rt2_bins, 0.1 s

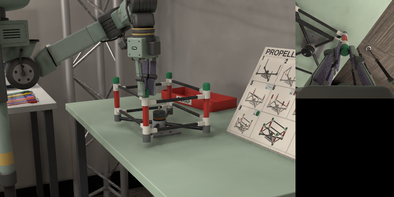R 420 -455 172, 0 0 -100, -96 -29 0, 20. Base. Camera -239 -1395 389, 57 80 -21, 81 -58 -3

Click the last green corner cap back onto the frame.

0 128 128 128 128 128 128 187 128 128 128
